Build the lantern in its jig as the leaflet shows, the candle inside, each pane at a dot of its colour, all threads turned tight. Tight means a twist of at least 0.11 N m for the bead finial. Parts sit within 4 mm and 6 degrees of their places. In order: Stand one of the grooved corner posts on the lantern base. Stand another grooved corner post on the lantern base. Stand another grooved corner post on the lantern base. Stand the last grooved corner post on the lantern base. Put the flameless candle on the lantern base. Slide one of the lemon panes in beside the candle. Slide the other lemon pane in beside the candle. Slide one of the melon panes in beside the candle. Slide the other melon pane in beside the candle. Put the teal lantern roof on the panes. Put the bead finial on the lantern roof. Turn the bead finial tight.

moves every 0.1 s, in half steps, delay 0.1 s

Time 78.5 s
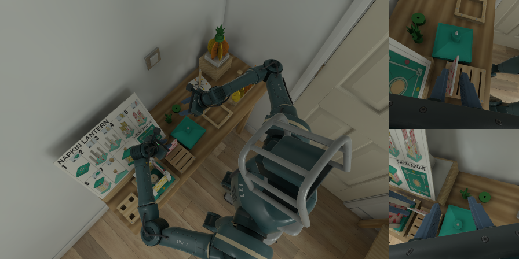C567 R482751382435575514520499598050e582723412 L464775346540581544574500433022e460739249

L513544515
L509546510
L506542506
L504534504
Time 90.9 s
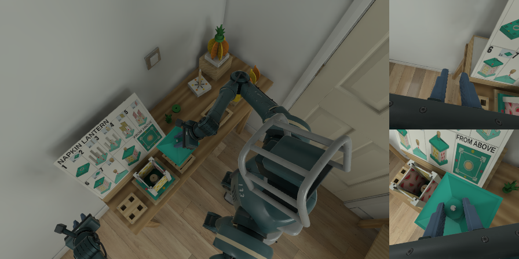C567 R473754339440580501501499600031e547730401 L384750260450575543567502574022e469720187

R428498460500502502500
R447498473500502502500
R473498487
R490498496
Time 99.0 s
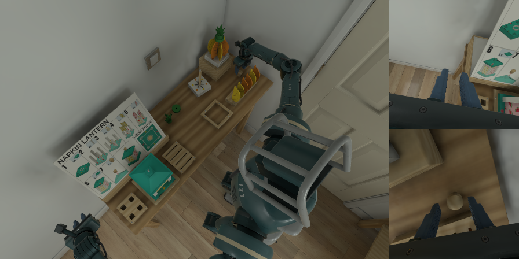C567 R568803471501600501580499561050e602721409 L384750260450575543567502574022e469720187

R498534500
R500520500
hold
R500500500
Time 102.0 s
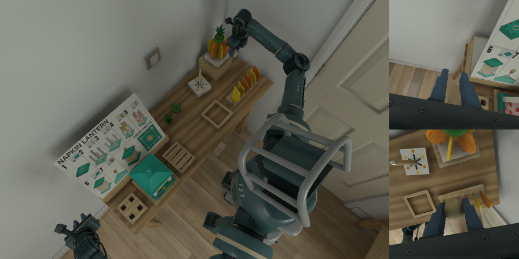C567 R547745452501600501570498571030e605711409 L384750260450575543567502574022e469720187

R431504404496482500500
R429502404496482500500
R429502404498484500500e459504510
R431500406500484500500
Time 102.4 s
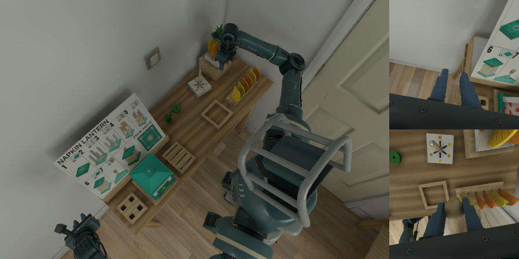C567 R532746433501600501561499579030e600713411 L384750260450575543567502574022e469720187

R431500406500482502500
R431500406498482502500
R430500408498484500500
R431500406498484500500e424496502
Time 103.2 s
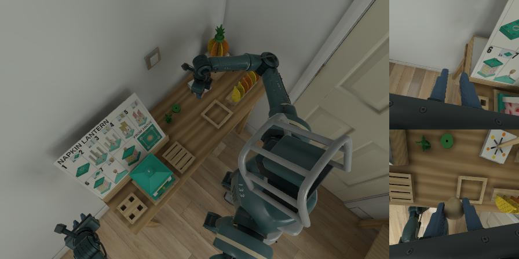C567 R503746394501600501540499592030e571712412 L384750260450575543567502574022e469720187

R431498406500484500500e411474476 Le500500500
R431500406500484502500e411484470
R433500407500484502500e410488461
R431500406498482500500e408492453
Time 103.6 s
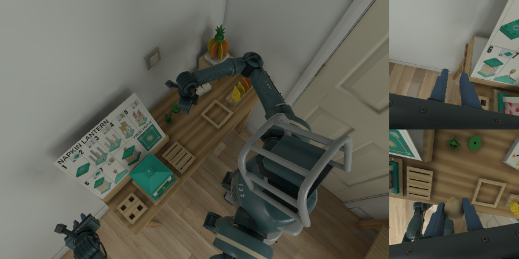C567 R488746375501600501529499596030e553707407 L384750260450575543567502574022e469720187

R430498408500482500500e409494445
R430500408500484500500
R431500406500484502500
R431500406498484502500
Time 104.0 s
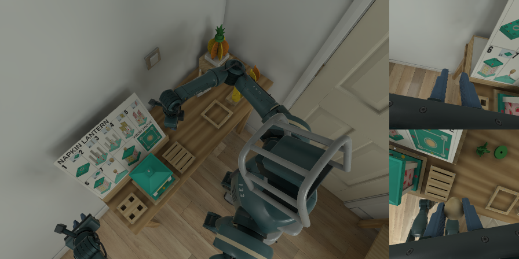C567 R474746356502600501517499599030e534706396 L384750260450575543567502574022e469720187

R429500406500482502500
R430500408500482502500
R430500408500482502500
R430500408500484502500
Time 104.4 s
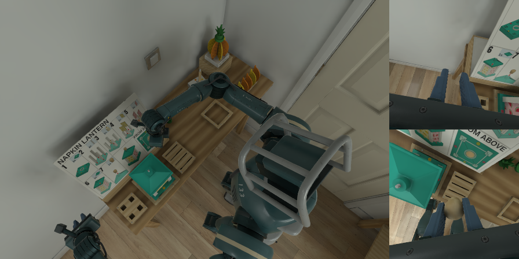C567 R459746336502600501505499600030e518704379 L384750260450575543567502574022e469720187

R435502407500484502500
R446506409500484500500
R480512429500486502500
R506516452500482502500
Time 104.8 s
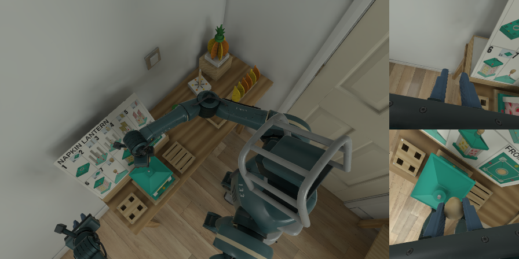C567 R446747317502600501493499600030e508703356 L384750260450575543567502574022e469720187

R513512477498456502500
R506506492498426500500
R500502500498410500500
R500500502500408500500
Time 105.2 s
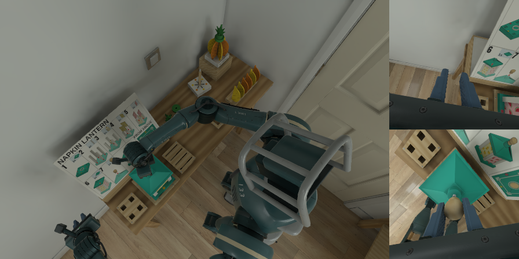C567 R447749310501600500463500593030e507704354 L384750260450575543567502574022e469720187

R500500502500408500500
R500500500500414500500
R500500498500444500500
R500500498500478500500
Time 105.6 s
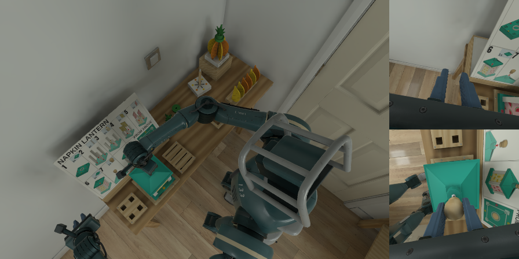C567 R447749310501600500414500551030e507704354 L384750260450575543567502574022e469720187

hold
hold
R502516500500500500500
R502530500
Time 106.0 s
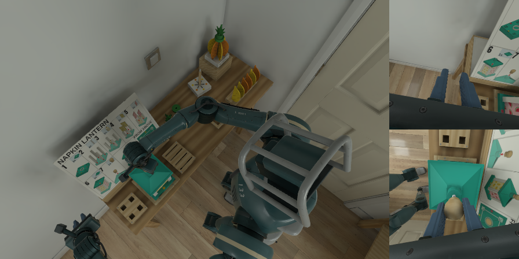C567 R447749310501600500410501543030e507704354 L384750260450575543567502574022e469720187

R500532502
R500522502
R500516500
R500514500
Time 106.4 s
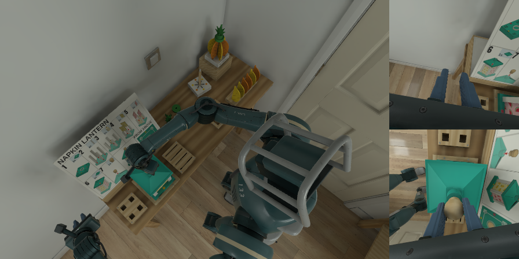C567 R447755310501600500409501543030e507706354 L384750260450575543567502574022e469720187

hold
hold
R500502500500542502500
R500502500500586502500
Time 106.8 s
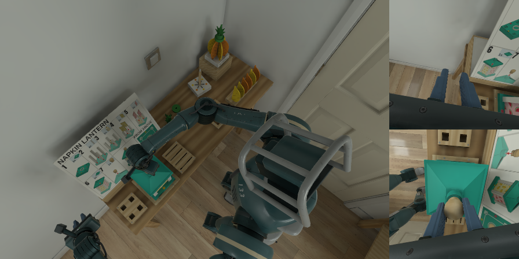C567 R447756310501600500410501543030e507707355 L384750260450575543567502574022e469720187

R500502500500608500500
R500502500500608500500
R500502500500608500500
R500502500500608500500
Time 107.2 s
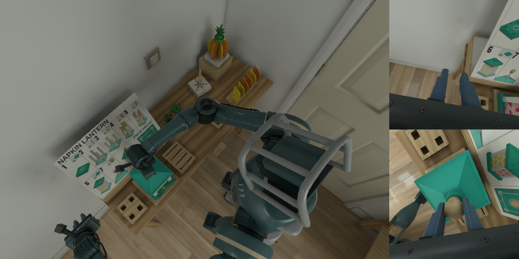C567 R447756310500600500455500589030e507707355 L384750260450575543567502574022e469720187

R500502500500608500500
R500504500500608500500
R500504500500610498500e498512496
R500504500500610498500
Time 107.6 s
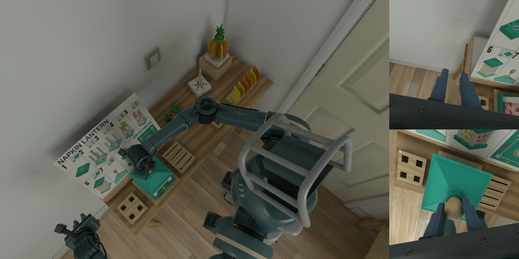C567 R447756310500600501530500596030e507707355 L384750260450575543567502574022e469720187

R500504500500608500500
R500504500500608500500
R500504500500608500500
R500504500500610500500
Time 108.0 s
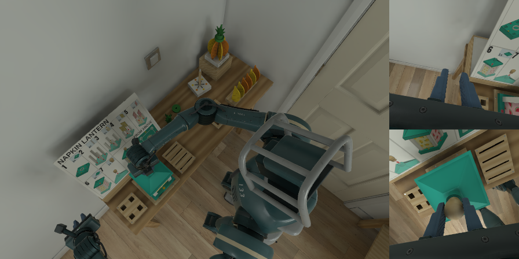C567 R447756310500600501588499548030e507709355 L384750260450575543567502574022e469720187

R500504500500610500500
R500504500498600500500
R500504500498566500500
hold
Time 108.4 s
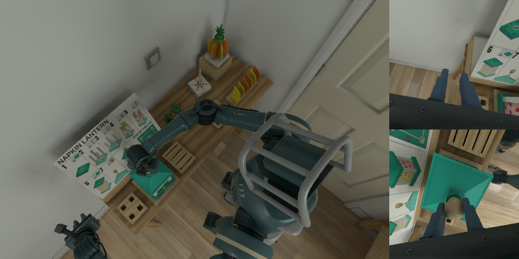C567 R447756310500600501597500475030e507709355 L384750260450575543567502574022e469720187

R500504500500506500500
hold
hold
R498504500500500500512
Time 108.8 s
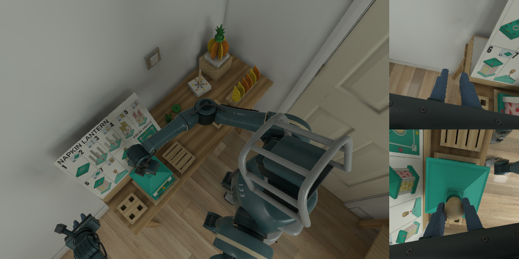C567 R447756310500600500593500463030e507709355 L384750260450575543567502574022e469720187

hold
hold
hold
hold
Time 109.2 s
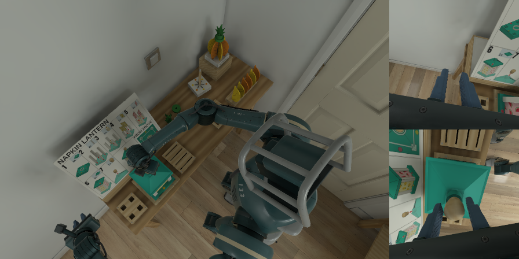C567 R447757310500600500593500463042e507710355 L384750260450575543567502574022e469720187

R500498500
R500498500500494500500
R500498500500458500500
R500498500500418500500
R500500500502396500500
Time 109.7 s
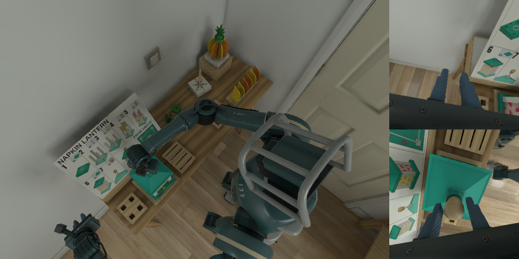C567 R447757310500600500598500482042e507709355 L384750260450575543567502574022e469720187

R500500500502392500500
R500500500500392500500
R500500500500394500500
R500500500500394500500
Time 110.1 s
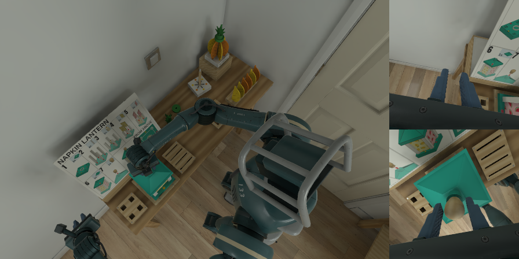C567 R447756310500600501583499556042e507708354 L384750260450575543567502574022e469720187

R500500500500392500500
R500500500500392500500
R500500500500392500500
R500500500500392500500
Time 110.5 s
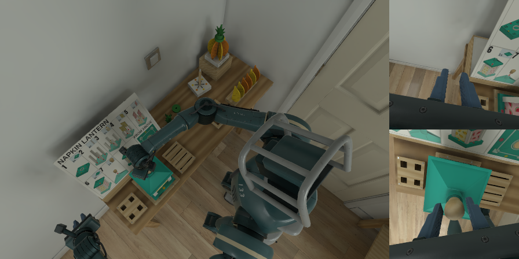C567 R447756310500600501521499598042e507708355 L384750260450575543567502574022e469720187

R500500500500392500500
R500500500500394500500
R500500500500392500500
R500500500500392500500
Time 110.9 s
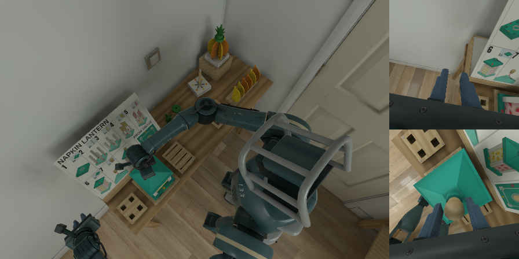C567 R447756310501600501447500585042e507707355 L384750260450575543567502574022e469720187

R500500500500392500500
R500500500500394500500
R500500500500392500500
R500500500500392500500
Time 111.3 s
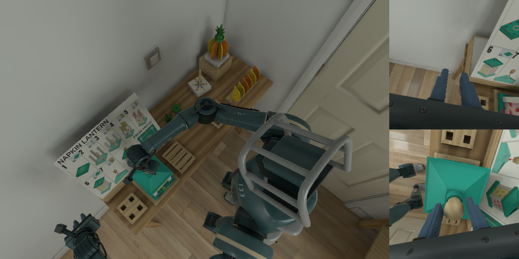C567 R447756310500600501403500524042e507707355 L384750260450575543567502574022e469720187

R500500500500392500500
R500500500500394500500
R500500500500392500500
R500500500500394500500
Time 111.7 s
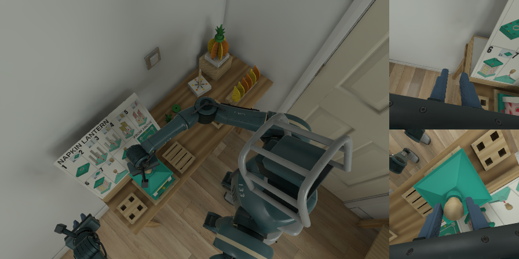C567 R447756310500600501414501450042e507707355 L384750260450575543567502574022e469720187

R500500500500392500500
R500500500500392500500
R500500500500394500500
R500500500500392500500
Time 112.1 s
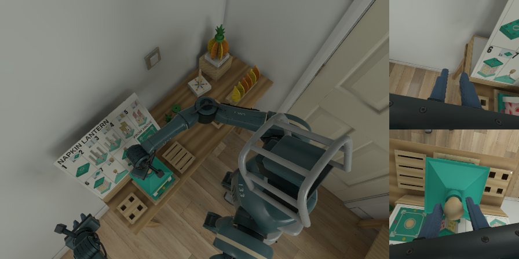C567 R447756310500600500473501404042e507706355 L384750260450575543567502574022e469720187

R500500500500400500500
R500500500500436500500
R500500500500474500500
hold
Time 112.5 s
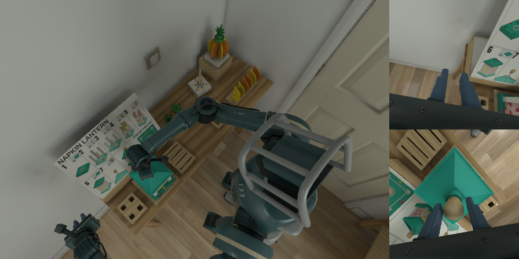C567 R447756310500600500530500405042e507706355 L384750260450575543567502574022e469720187

R500500500500500500483
hold
hold
hold
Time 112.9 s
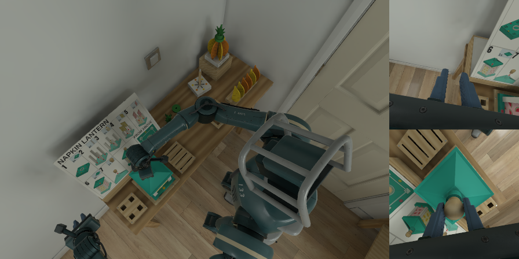C567 R447756310500600500530500405031e507706355 L384750260450575543567502574022e469720187

R500500500500508500500
R500500500500544500492
R500500500500584500500
R500500500500606500500e500508500
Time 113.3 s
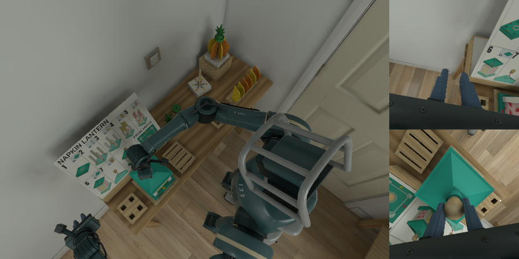C567 R447756310500600500510500401030e507706355 L384750260450575543567502574022e469720187

R500500500500610500500
R500502500500610500500
R500500500500610500500
R500500500500610500500
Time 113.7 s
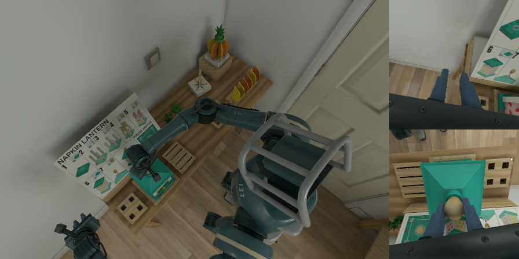C567 R447756310500600501437501422030e507707355 L384750260450575543567502574022e469720187

R500500500500610500500
R500500500500610500500
R500502500500610500500
R500502500500610500500
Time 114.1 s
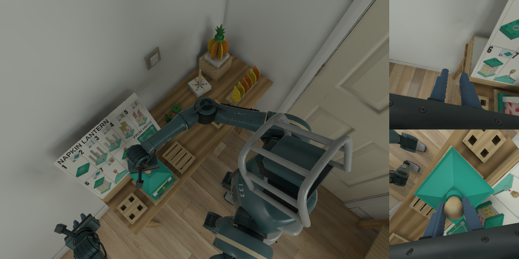C567 R447756310500600501401500490030e507707355 L384750260450575543567502574022e469720187

R500502500500610500500
R500500500500610500500
R500500500500610500500
R500500500500610500500
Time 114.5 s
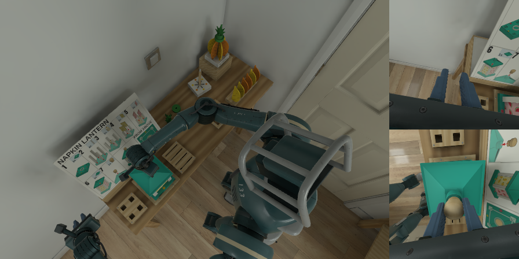C567 R447757310501600501423500563030e507707355 L384750260450575543567502574022e469720187

R500500500500610500500
R500500500500610502500
R500500500500610502500e500508502
R500500500500610500500
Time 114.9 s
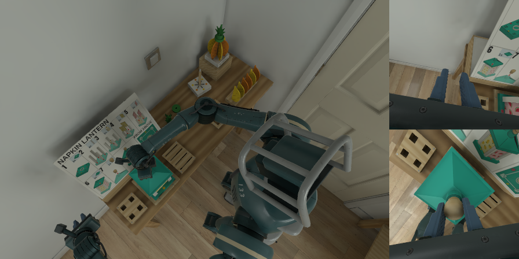C567 R447757310500600501491499600030e507707355 L384750260450575543567502574022e469720187

R500500500500610500500
R498500500500610500500
R500500500500610500500
R500500500500610500500
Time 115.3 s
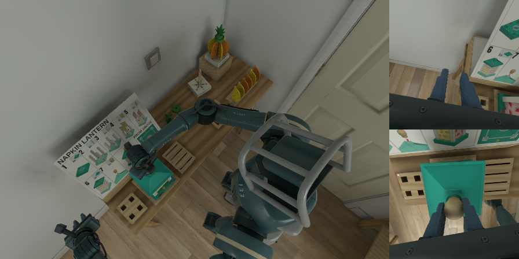C567 R447757310500600501564499577030e507708355 L384750260450575543567502574022e469720187

R500500500500610500500
R500500500498610500500
R500500500500602500500
R500500500500566500500
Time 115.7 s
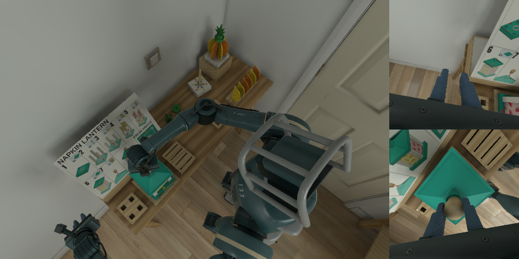C567 R447757310501600501600499510030e507709354 L384750260450575543567502574022e469720187

R500500500500528500500
hold
hold
R500500500500542500500
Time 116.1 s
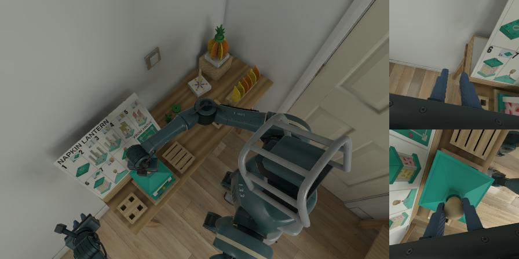C567 R447757310501600501599499489030e507709354 L384750260450575543567502574022e469720187

R500500500500580500500
R500500500500566500500
hold
hold
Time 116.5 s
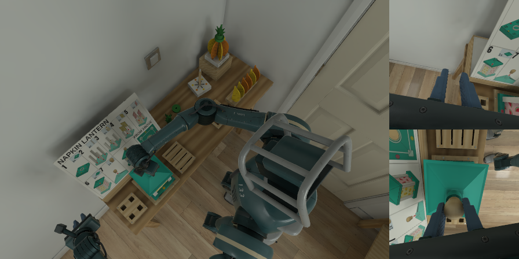C567 R447757310501600501588500452030e507709354 L384750260450575543567502574022e469720187

hold
R500500500500500500512
hold
hold
hold
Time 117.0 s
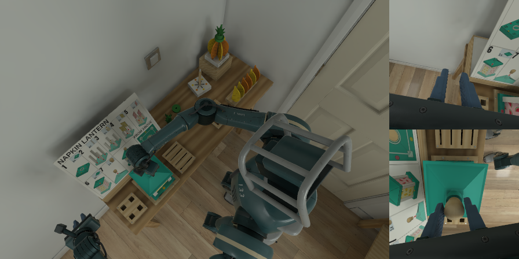C567 R447757310501600501588500452040e507709354 L384750260450575543567502574022e469720187

R500500500500476500500
R500500500500434500500
R500500500500404500500
R500500500500394500500
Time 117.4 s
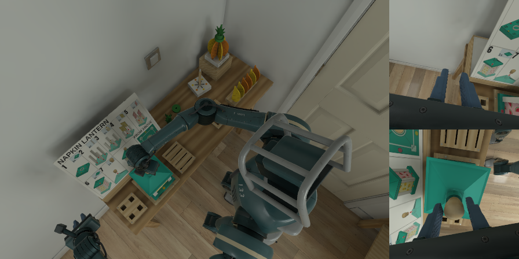C567 R447757310501600501596499471042e507709354 L384750260450575543567502574022e469720187

R500500500500390502500
R500500500500390502500
R500500500500390500500
R500500500500390500500
